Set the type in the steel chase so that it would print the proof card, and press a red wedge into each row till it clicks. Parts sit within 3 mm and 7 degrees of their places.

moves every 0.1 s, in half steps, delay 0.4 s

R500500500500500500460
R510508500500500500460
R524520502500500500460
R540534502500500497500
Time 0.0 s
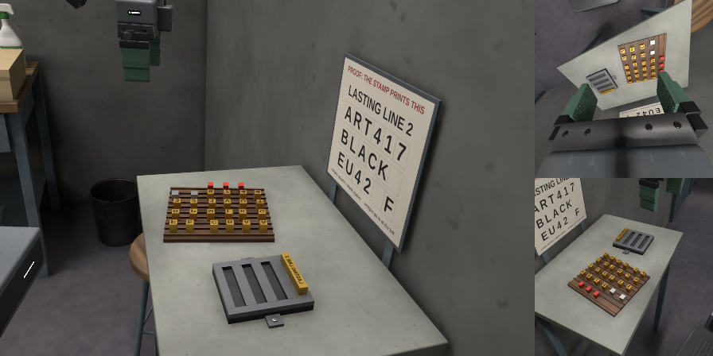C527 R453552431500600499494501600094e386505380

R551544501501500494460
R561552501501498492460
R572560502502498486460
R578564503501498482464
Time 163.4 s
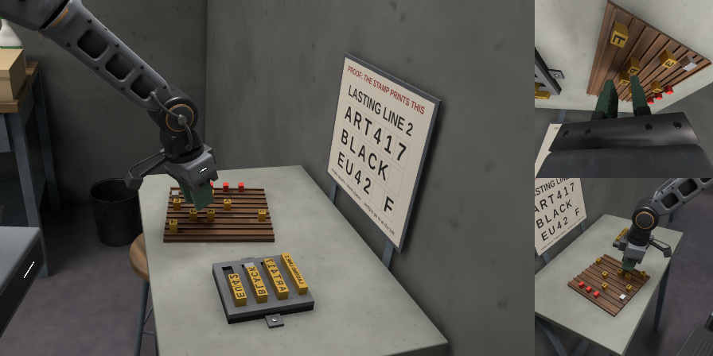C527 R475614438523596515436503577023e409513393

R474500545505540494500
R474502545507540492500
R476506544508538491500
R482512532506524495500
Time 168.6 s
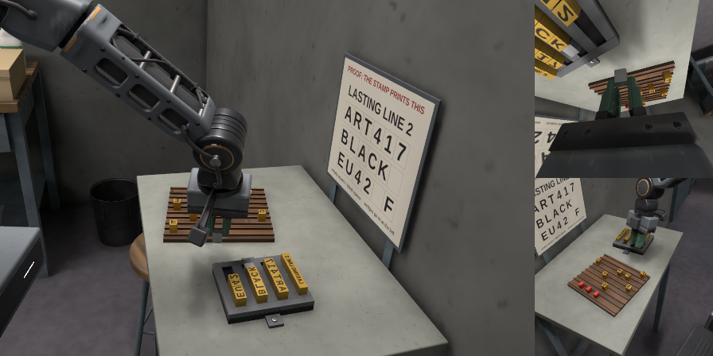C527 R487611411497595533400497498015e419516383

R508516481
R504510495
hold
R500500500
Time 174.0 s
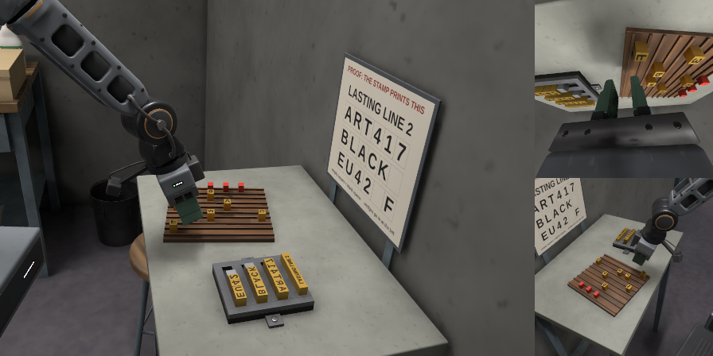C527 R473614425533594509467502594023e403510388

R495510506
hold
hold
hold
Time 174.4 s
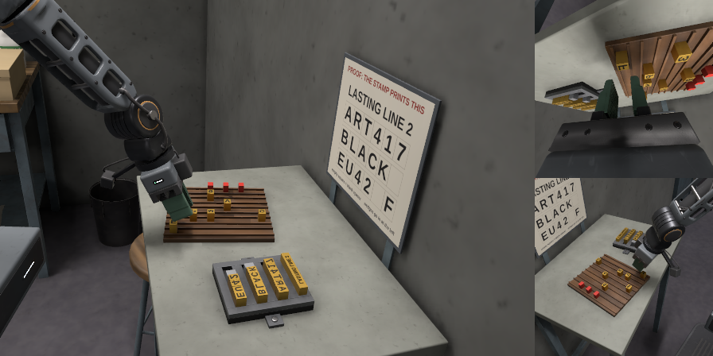C527 R469615428539592505487500599023e401509390

hold
R499514498
R499526498
R499526498
R500518500
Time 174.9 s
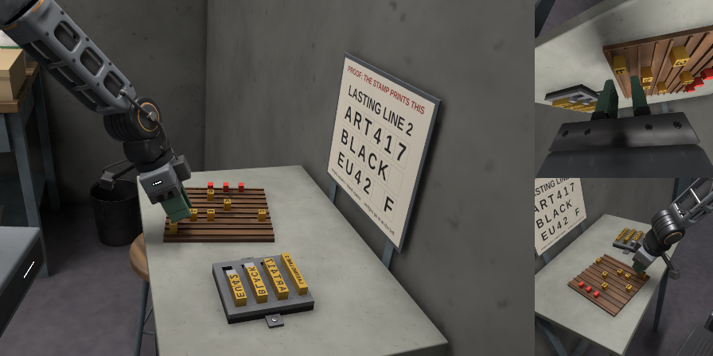C527 R469616429539592505487500599023e401510391

R500510500
hold
hold
hold
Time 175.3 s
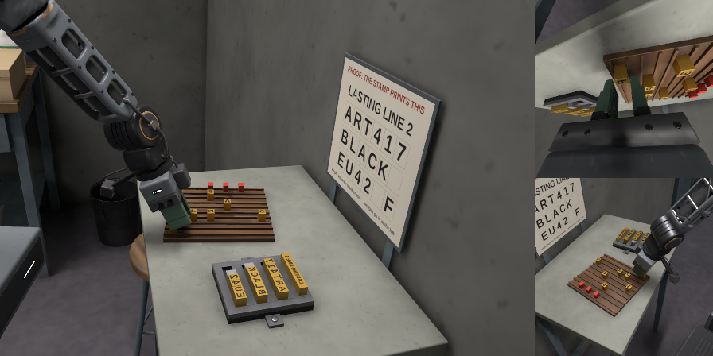C527 R468620429539592505487500599023e403511393

R500500500502500499477
hold
hold
hold
hold
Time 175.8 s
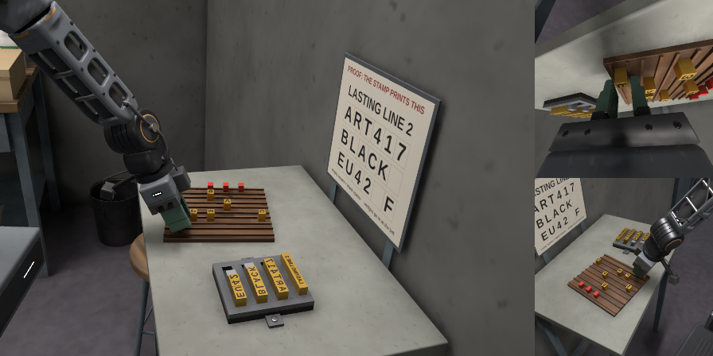C527 R468621429539592505487500599023e404511394

hold
hold
hold
R500484500
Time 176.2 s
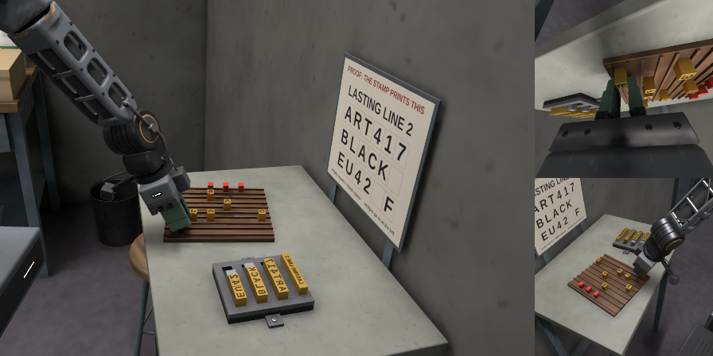C527 R468621429539592505487500599015e404511393

R500470500498498501500
R500464500496486505500
R503468500493470508500
R509474495493462508500
R515478491495460506500
R519486483496460508500
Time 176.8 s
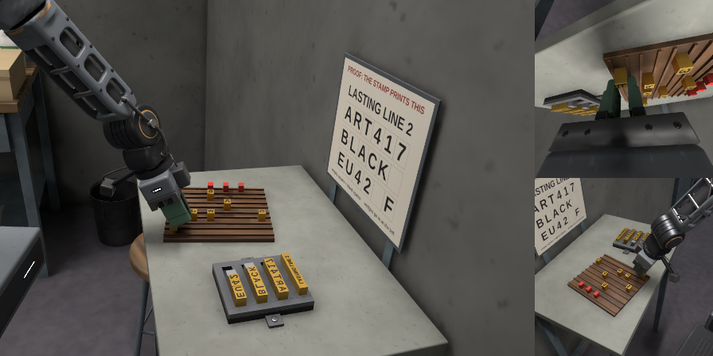C527 R468618429539592505487500599015e402510392

R521490481496460508500
R521496481495460506500
R520498480496460505500
R520498480498460504500
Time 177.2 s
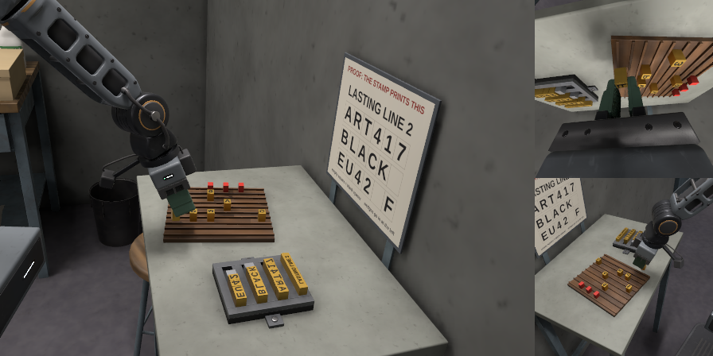C527 R470613428532594510463503593015e401509389

R521498479498460504500
R519500478498458504500
R520500477500458503500
R519500478501460502500
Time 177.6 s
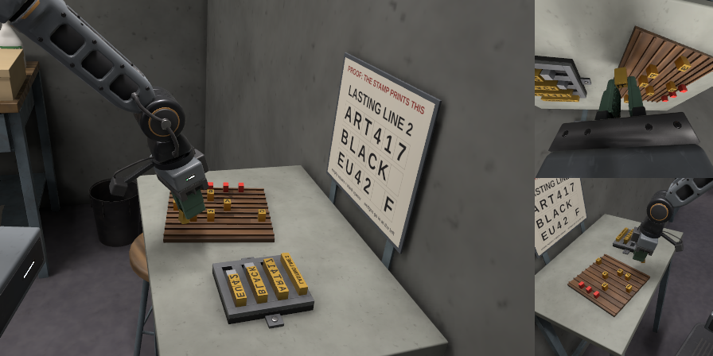C527 R474611424523596515438502579015e404510387

R519500478504460502500
R519498478504460502500
R519500475503460500500
R519500475504460499500
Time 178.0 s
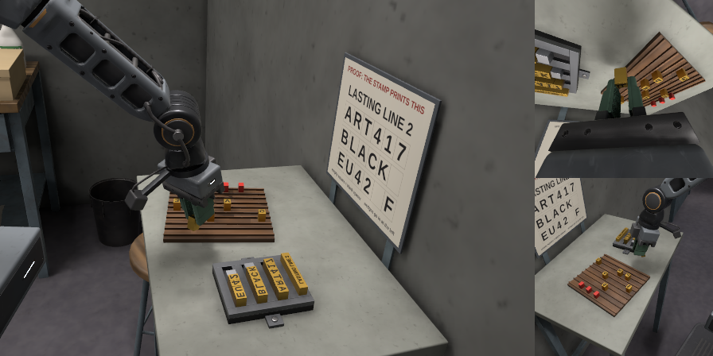C527 R479611419515597521418500557015e408511385

R519500475506460501500
R518498474506460501500
R518500474507460500500
R516500475509462498500
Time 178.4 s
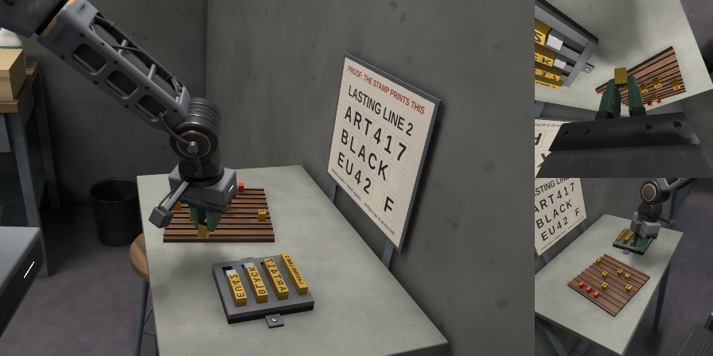C527 R483611414506596527405498531015e413513384

R518502474509462498500
R518502474509462495500
R518506474509464495500
R513512480506476498500
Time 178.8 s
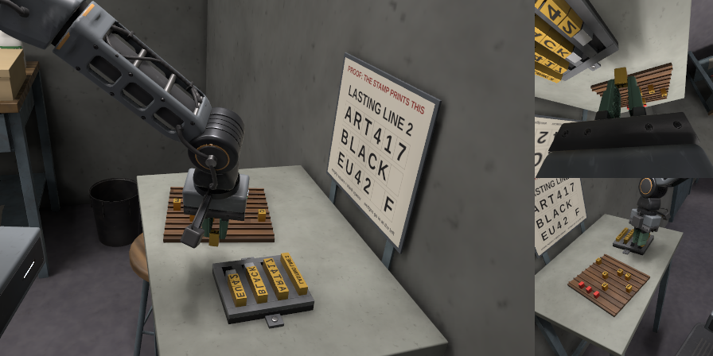C527 R486611410499595531400497505015e418516381

R510514487
R505510494
R502504499
hold
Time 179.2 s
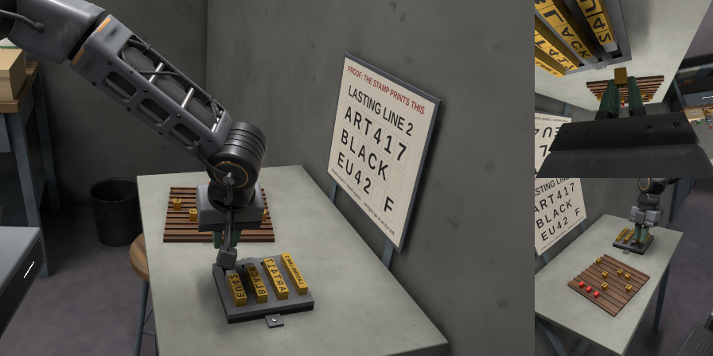C527 R490612404490592537403500474015e424519379

hold
hold
R500514500
R500530500
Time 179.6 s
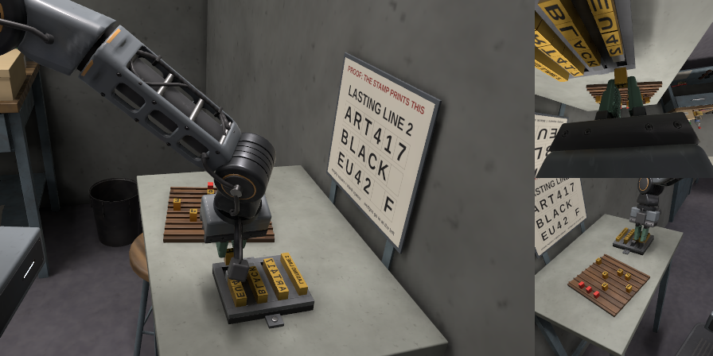C527 R491614402489592537405500470015e426521378

R502532499
R500524497
R500518497
R500514497
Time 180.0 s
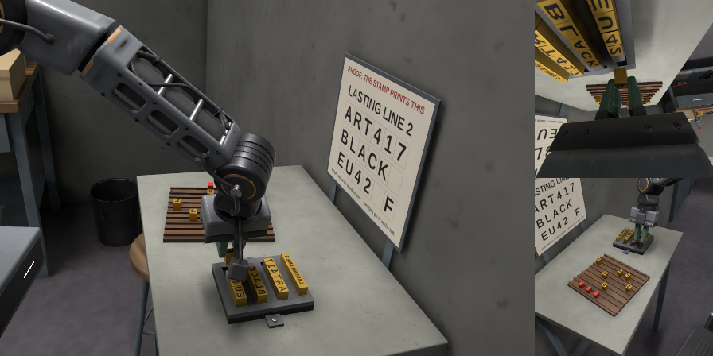C527 R491615402489592537405500470015e427522378

R500508497
hold
hold
R502504499500500500510
